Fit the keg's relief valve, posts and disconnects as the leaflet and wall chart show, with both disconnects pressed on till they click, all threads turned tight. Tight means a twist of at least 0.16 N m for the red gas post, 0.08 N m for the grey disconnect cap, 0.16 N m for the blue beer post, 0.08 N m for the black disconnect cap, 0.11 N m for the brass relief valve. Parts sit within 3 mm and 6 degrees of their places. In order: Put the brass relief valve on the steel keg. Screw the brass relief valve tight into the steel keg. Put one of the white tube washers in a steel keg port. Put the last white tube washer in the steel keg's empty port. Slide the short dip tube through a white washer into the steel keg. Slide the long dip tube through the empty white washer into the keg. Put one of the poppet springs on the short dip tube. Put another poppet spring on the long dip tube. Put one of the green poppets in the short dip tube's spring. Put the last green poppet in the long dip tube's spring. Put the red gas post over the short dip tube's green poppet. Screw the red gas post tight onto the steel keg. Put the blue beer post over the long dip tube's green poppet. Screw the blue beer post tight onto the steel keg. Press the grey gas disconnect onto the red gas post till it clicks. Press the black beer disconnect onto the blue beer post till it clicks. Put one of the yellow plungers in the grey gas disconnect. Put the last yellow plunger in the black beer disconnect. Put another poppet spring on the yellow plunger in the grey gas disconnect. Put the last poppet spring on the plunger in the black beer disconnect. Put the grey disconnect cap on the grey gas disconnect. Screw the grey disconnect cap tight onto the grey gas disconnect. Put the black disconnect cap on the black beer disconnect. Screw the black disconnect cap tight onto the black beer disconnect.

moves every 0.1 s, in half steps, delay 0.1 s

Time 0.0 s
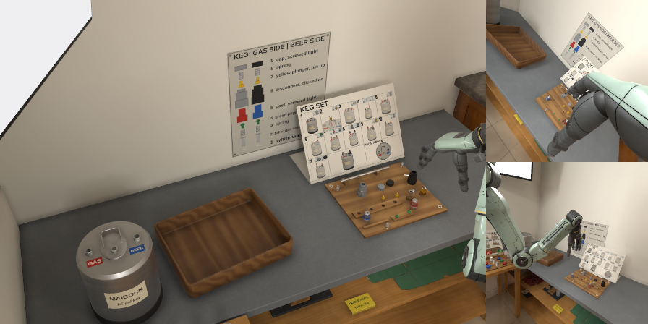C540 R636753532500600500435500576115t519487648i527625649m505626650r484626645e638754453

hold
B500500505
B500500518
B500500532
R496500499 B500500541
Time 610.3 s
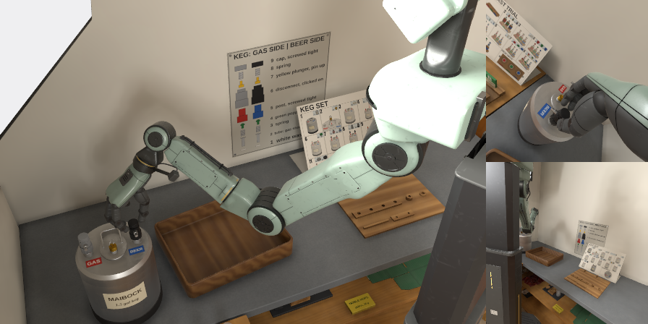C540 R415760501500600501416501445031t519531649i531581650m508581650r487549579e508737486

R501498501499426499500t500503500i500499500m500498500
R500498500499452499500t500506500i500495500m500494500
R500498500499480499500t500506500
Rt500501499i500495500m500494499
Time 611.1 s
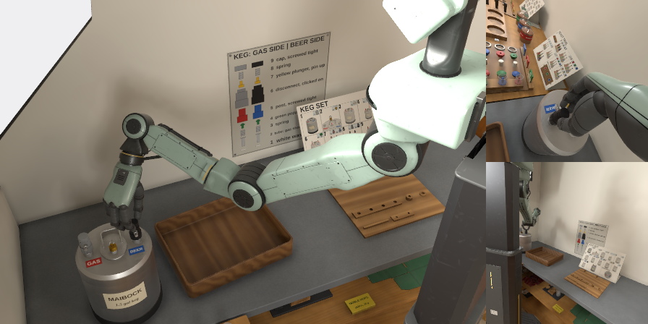C540 R416760501500600500456500410022t519534649i531575650m508574650r487548580e498724493

R500500500500528500500t502516496i499495498m500495498
R501500499500556500500m500494498r500500496
R500498497500572500500t501514497r500500497
R500500497500578500500r500500497
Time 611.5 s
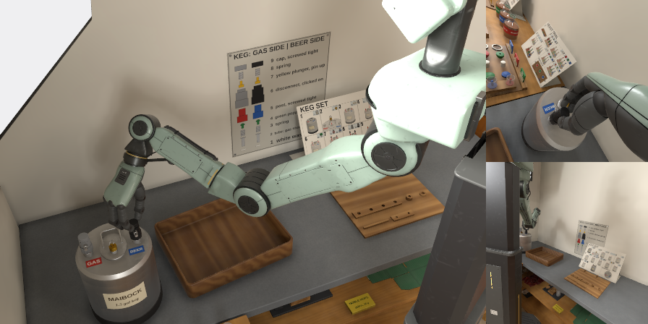C540 R416760501501600500432500427020t519536649i531575650m508575650r487548575e505733489

R500500497501580501500r500501497
R499500499501580501500
R499500499500580500500t502513496r500501497
R499500499500578500500
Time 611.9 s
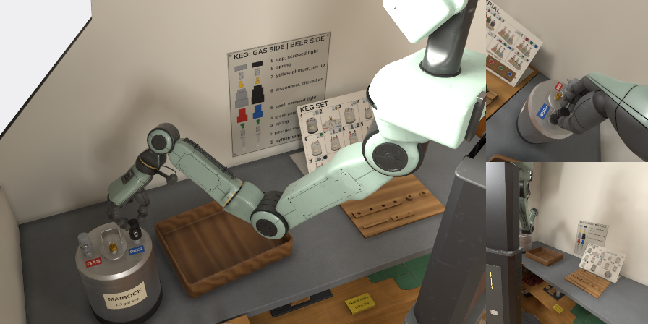C540 R416760501501600499402500479020t519536649i531575650m508574650r487549571e514743480

R499500499503578500500r500501497
R499500499503580500500
R497498497503578500500
R497498497503580500500r500501499
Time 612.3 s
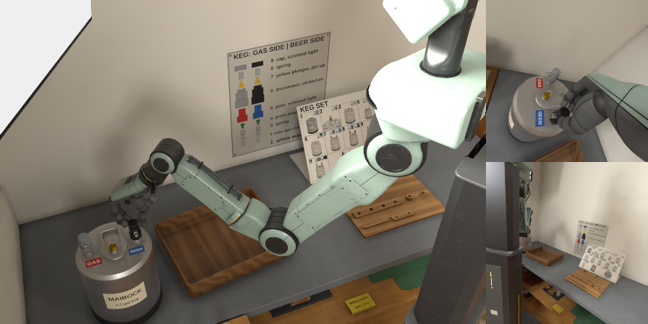C540 R416760501500600499408501539020t519536649i531575649m508574650r487550568e516747472

R499498499501582499500
R499498499501582499500
R497498500503582500500
R497498500503580500500t502511498i499495499m500495498
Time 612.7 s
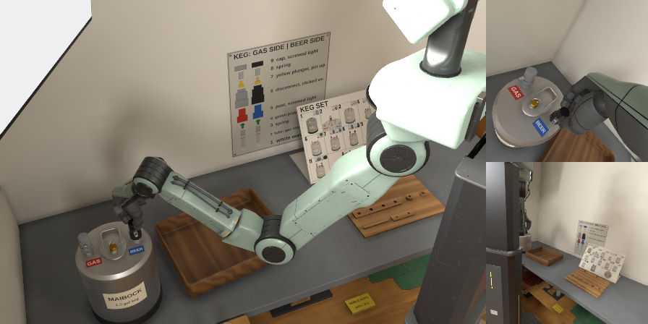C540 R416760501500600499441501581020t519536649i531575650m508574650r487551567e511744466

R497498500501554499500t501504499i500498499m500498499
R499500501501524499500t500500499i500501500m500501500
R500500500501508499500t500500499
R500498500501498499500t501500500i500502500m500501500
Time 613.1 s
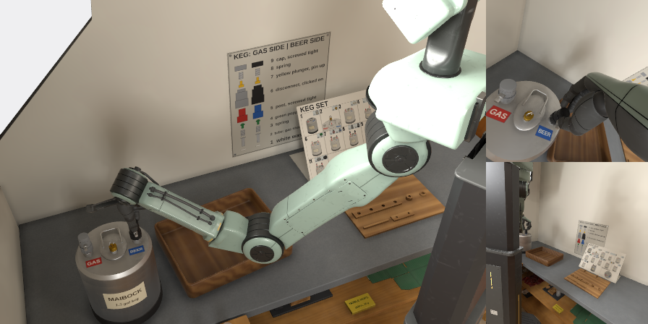C540 R416760501500600500479500598022t519535649i531575649m508575650r487551567e504739463

R500498500500468500500m500501500
R500500500500434500500t500498500i500503500m500503500
R501500501500418500500t500497500m500504500
R501500501499418501500m500504500
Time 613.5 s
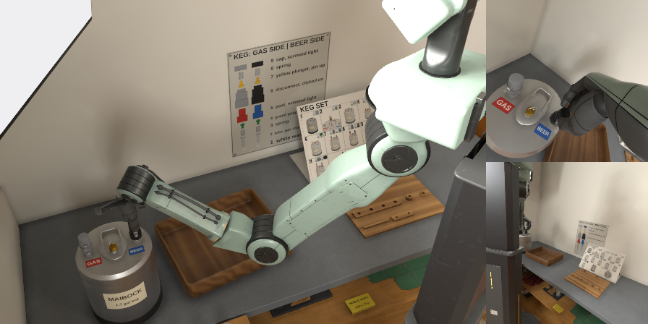C540 R416760501501600500455500589025t519533649i531578649m508577650r487551567e508743465

R501500501499418501500t500499500r500498505
R500500500499420501500i500501500r500499506
R500500500497422500500r500499506
R500500503497422500500r500499507
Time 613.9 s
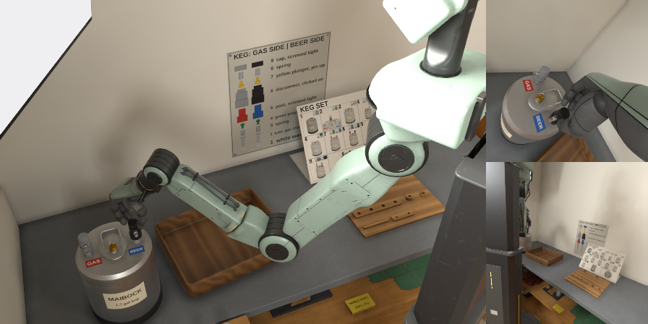C540 R416760501501600501411500546030t519531649i531580650m508581650r487550571e515747471

R500500503499422501500r500499506
R501500501499422501500
R500500500497420500500r500500502
R500500500497420500500
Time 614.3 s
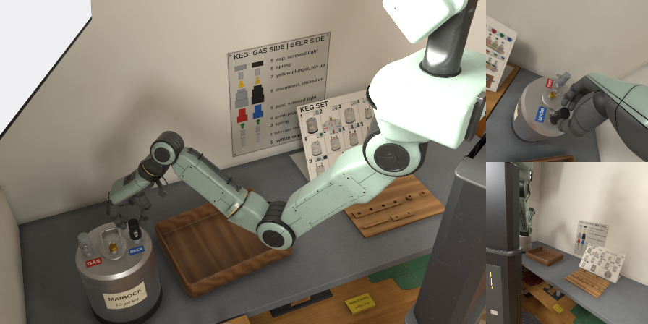C540 R416760501500600501401500487030t519531649i531580650m508581650r487549579e514744480

R500500503497420500500
R500500503499420499500
R500498500499424499500
R500498500499430499500t501502500m500498500
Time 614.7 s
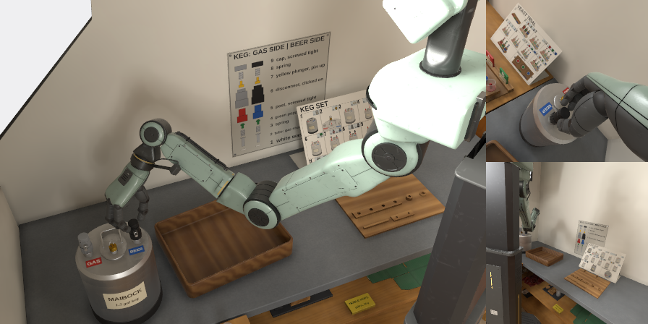C540 R416760501500600501427501432030t519531649i531580650m508581650r487549580e506734489

R500498500499454499500t501505500i500496500m500494500
R500498500499482499500
Rt500504500i500496500m500494499
R503498500500504500500t500499500i500496501m500494500
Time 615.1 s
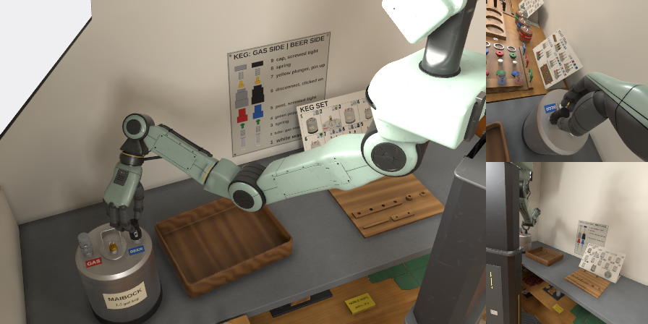C540 R415760501500600500456500410023t520534649i531577650m508576650r487549580e498724493

R501500499500530500500i500496500m500499500
R500502500500560500500i500498500
R501500501500574500500t501508498m500497498
R503500500500578500500t501513498i499498499m500494498r500500497
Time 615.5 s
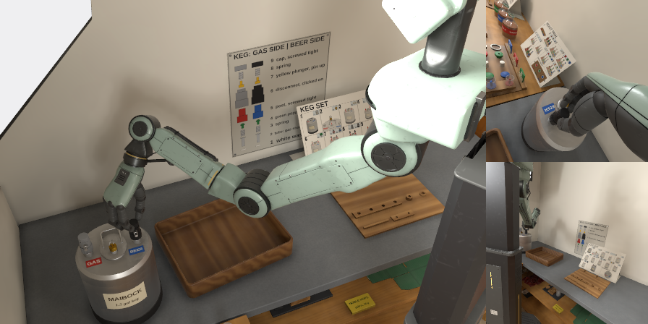C540 R415760501501600500437500423023t519533649i531574650m508575650r487549580e503730491

R501500501501580501500t501515496i499495498m500492497
R500500500501580501500t501513497i499494498r500500496
R500500497500578500500r500500497
R499500499500578500500r500500497
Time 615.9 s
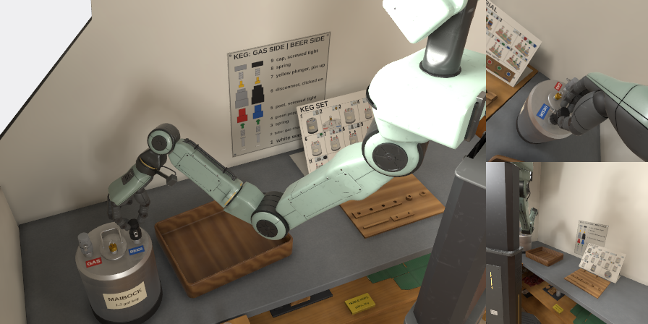C540 R416760501500600500404500473020t520536648i531575650m508575650r487549576e513742482

R500500500503578500500r500500497
R500500500503578500500r500500497
R499500499503580500500r500501497
R499498499501580499500r500501497
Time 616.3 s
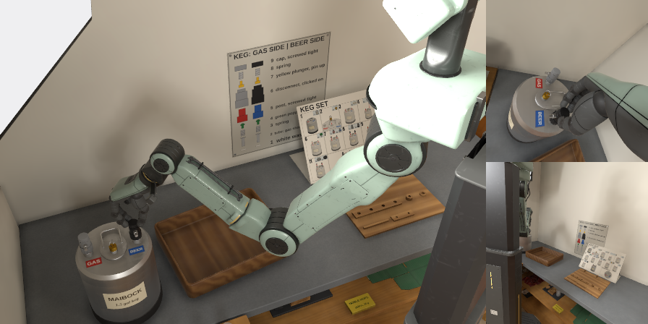C540 R416760501500600499406500533020t520536649i531575650m508574650r487549572e516747473

R500498500501580499500
R500500500501582499500r500501497
R499500499501584499500
R499498499503578497500t501510498i499496499m499494498r500501499
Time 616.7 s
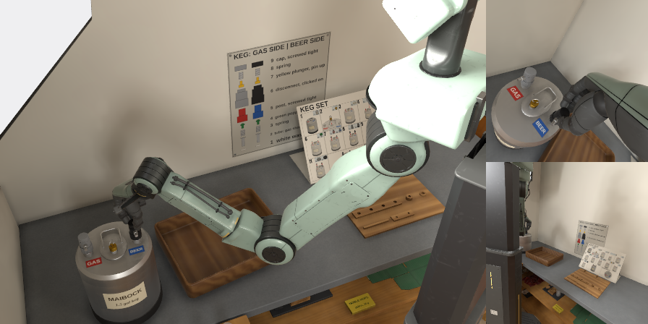C540 R416760501500600498450501586020t520536649i531575650m508574650r487550568e508743465

R499498499503552497500t500503499i500499499m500498499r500500501
R500500500501522499500t500499500i500501500m500501500r500499502
hold
R500498500500494500500i500501500m500501500
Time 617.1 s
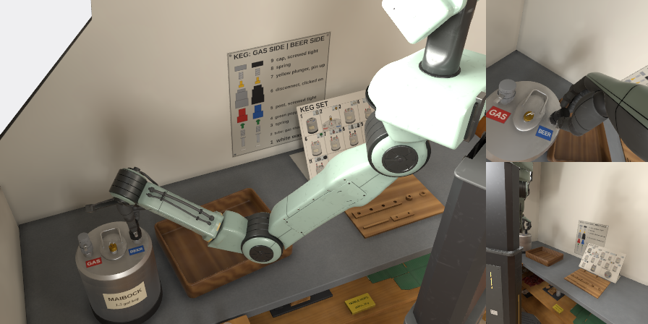C540 R416760501500600499480501598023t519534649i531576650m508575650r487550569e504739463

R500500500500464500500t500499500i500501500m500501500
R500502500500432500500t500497500i500503500m500503500
R501500501500418500500t500496499i500504500m500504499
R501498501500418500500t500498500m500504500
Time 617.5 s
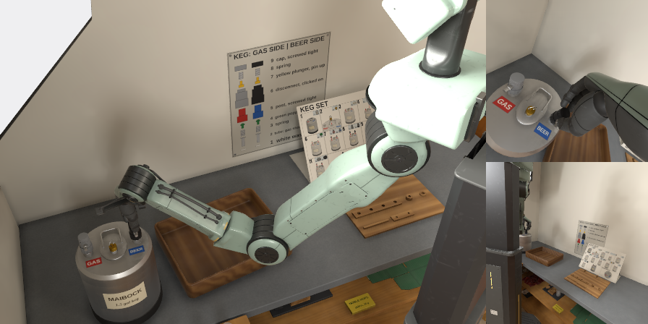C540 R416760501500600500454501589025t519533649i531577650m508577651r487550569e509743465

R501500501499418501500m500503500r500499505
R500502500499420501500t500501500m500501500r500499507
R500500500499420501500r500499507
R501500501499420501500r500500505
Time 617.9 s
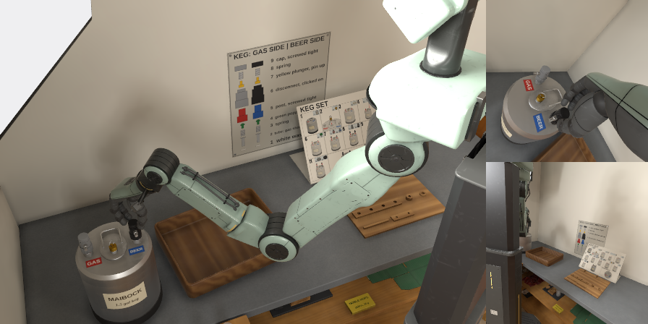C540 R416760501501600500411501545031t519531649i531580650m508581650r487549574e515747471

R500500503499422501500r500500503
R501500501497422500500r500500502
R500498500497420500500
R499500501497420500500
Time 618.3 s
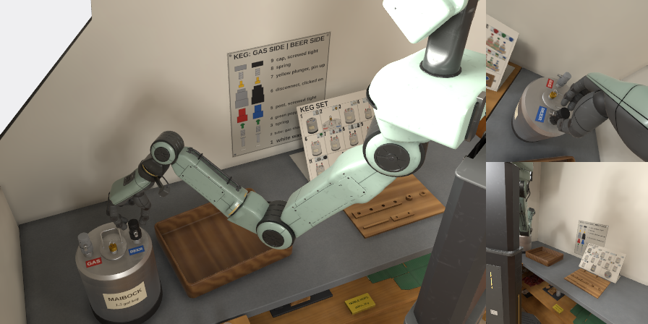C540 R416760501501600501401501486030t519531648i531580650m508581650r487549579e514744480

R500500503497420500500
R501500501497420500500
R500498500499422499500
R500498500499432499500t500501500i500499500m500498500
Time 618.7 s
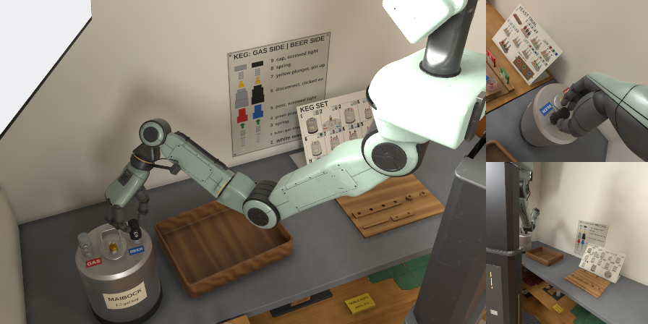C540 R416761501500600500433500426030t519531648i531580650m508581650r487548579e502730491

R500498500499458499500t500504500i500496500m500495500
R500498500500482500500m500495500
Rt500504500i500495500m500495500
Rt500499500i500495500m500495500
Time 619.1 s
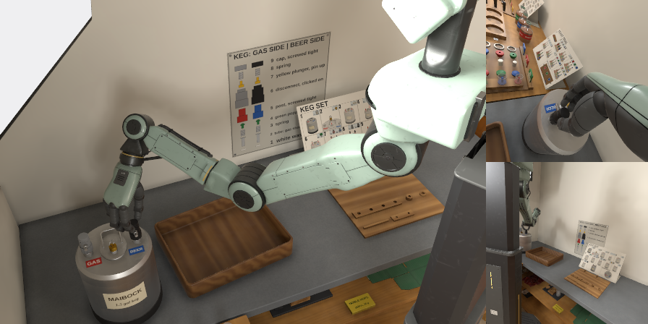C540 R415760501500600500456500410024t520534649i531577650m508576650r487548579e498724493

Ri500495500m500499500
Rt500504499i499499500m500498499
R501500501499508499500t501510498i499499499m500497498r500500497
R501500501500534500500t501512497i499498498m500496498r500500496
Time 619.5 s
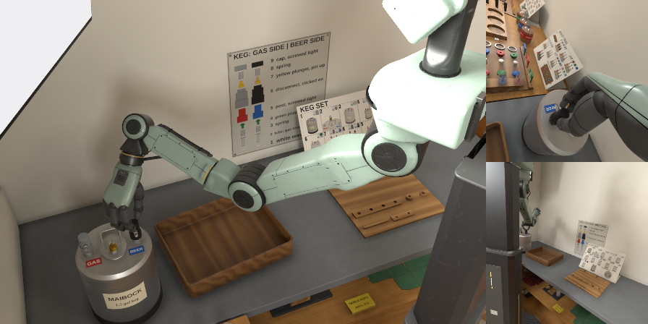C540 R415760501500600500455500411022t520533649i531574650m508574650r487548579e499725493

R501500501500560500500t501508499
R503500500500572500500t501508498i499496499r500500497
R501500499500578500500t501509498i499495499m500495498r500500497
R500500500501580501500t501510498m499494498r500500497
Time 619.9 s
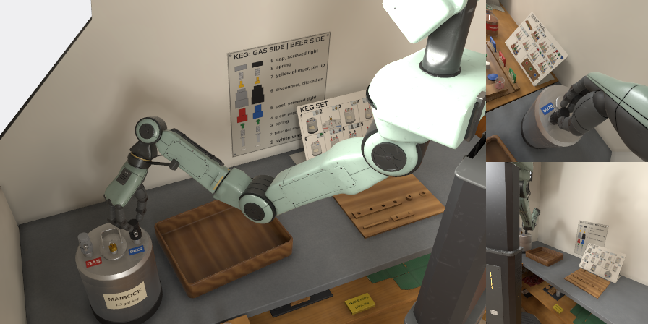C540 R416760501501600500425500434020t520536648i531575649m508575650r487549575e506734489

R500500500501580501500r500501497
R500500497500578500500r500501497
R499500499501578499500r500501497
R500500500503578500500
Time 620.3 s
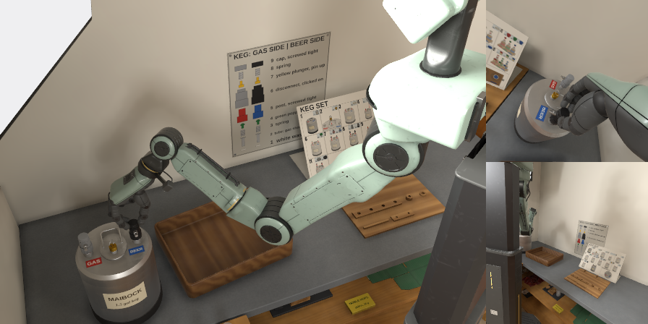C540 R416760501501600499400500498020t519536649i531575650m508574650r487550571e515745478

R500500500503576500500r500501498
R499500499503578500500
R499500499501578499500
R500500500501578499500r499501499
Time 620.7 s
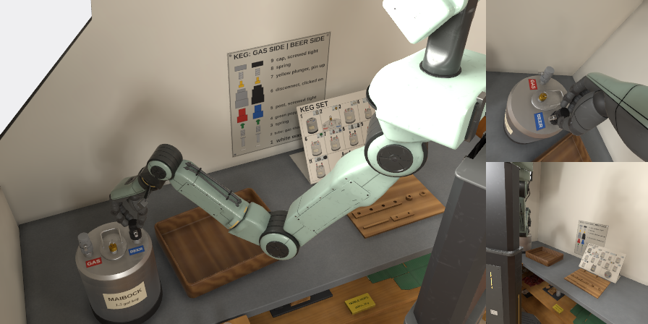C540 R416760501500600499413500548020t519536649i531575650m508574650r487551568e516747471

R500500500501578499500
R499500499503582497500
R499500499503578497500t500507498i500496499m500497499
R500500500501550499500t500503500i500499500m500499500
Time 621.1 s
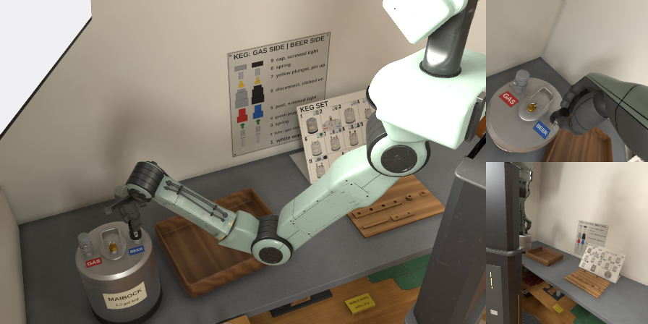C540 R416760501500600499464501593020t519536649i531575650m507574650r486551568e506741464

R500500500501522499500t501500500i500501500m500501500
Rt501500500
R500500500500494497500t501500500i500501500m500501500
R500500500499462499500t500499500i500501500m500501500
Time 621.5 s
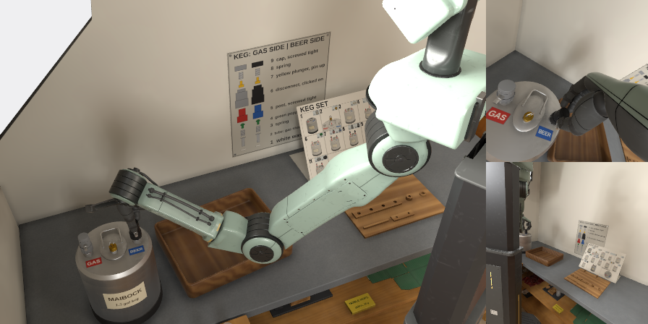C540 R416760501500600500480500598023t519534649i531576650m508575650r486551568e504739463

R500500500500430500500t500497500i500504500m500503500
R501500501500418500500t500496500m500504500
R501500501499418501500t500498500r500499501
R501500501499418501500m500502500r501498506
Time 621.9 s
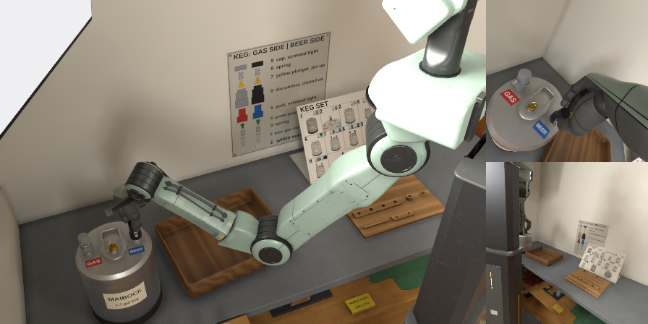C540 R416760501501600500440501580028t519531649i531579650m508578650r486551568e511744466

R501500501499420501500
R500502500499420501500t500501500r500499507
R500500500499422501500r500499506
R501498501499422501500m501501500r500499505
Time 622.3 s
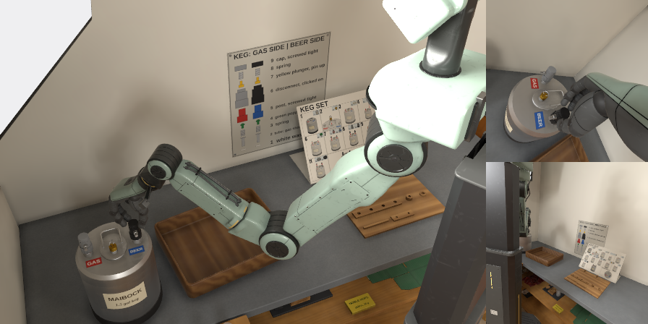C540 R416761501501600501405501530030t519531649i531580650m508580650r487549574e516747473

R501500501497420500500
R499500501497420500500r500500502
R499500501497420500500r500500501
R500500500497420500500i500501500
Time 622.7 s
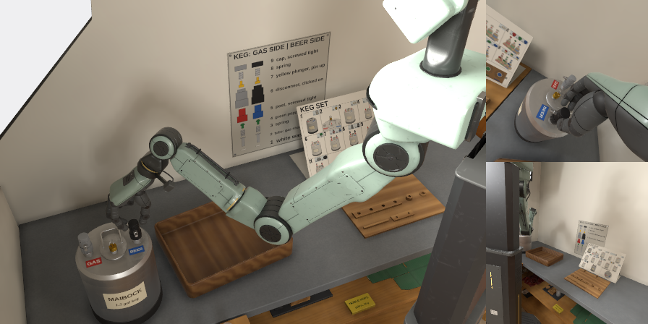C540 R416761501500600501405501470030t519531649i531580650m508581650r487548579e512742482

R501498501497422500500
R501498501497422500500
R500498500499430499500t500504500i500498500m500497500
R500498500499458499500t500507500i500495500m500494500
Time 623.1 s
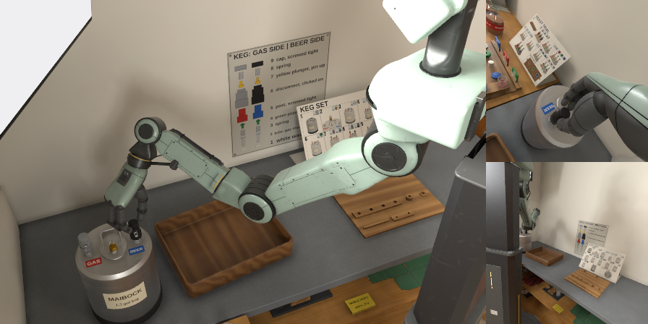C540 R416761501500600500439500421031t519531649i531581650m509581650r487548580e503730491

R500498500500484500500
R501498501500496500500t500500499i500495500m500494499
R501498499500506500500i500495500m500499499
R500500500500534500500i500495500
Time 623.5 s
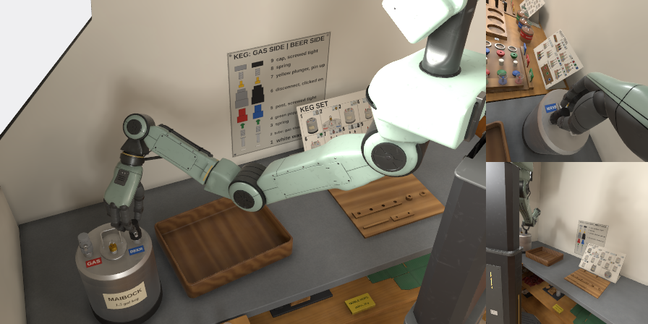C540 R416760501500600500455500410022t520534649i531576650m509576650r487548580e499725493

R500500500500560500500t500507499i499500499m499498499
R501500501500572500500t501512498i499499499m499496499r500500497
R501500501500578500500t501514497i499497498m500494498r500500496
R500500500500580500500t501511497i499495498m500494498
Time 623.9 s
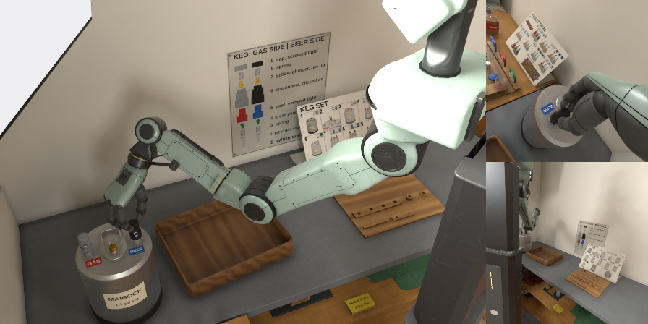C540 R416760501501600500425500434021t519536649i531575650m508576650r487548579e506734489

R499500499501580501500t501510498r500500497
R499500499501578501500r500500497
R499500499500578500500i499495499r500500497
R500500500501578499500t501511497r500501497
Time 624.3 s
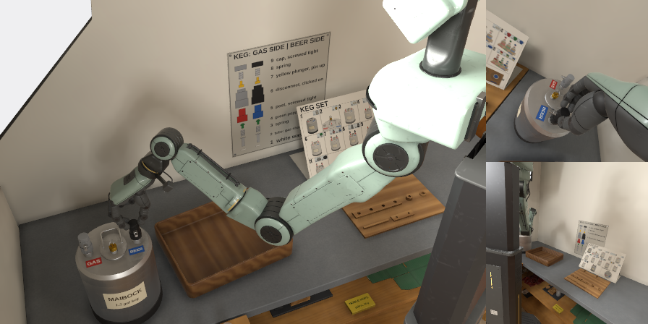C540 R416760501500600499401500490020t519536649i531575649m508575650r487548574e515744480

R500500500503578500500r500501497
R499500499503578500500
R500500500501578499500r500501497
R499500501501578499500
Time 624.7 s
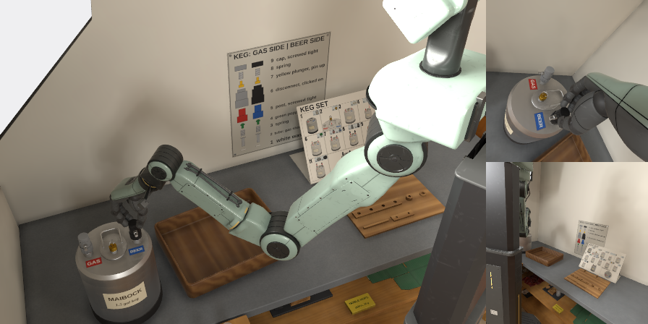C540 R416760501500600499413500548020t520536649i531575650m508575650r487549571e516747471

R499500501501578499500
R500500500501580499500r500502499
R500500500503578497500
R500498500503548497500
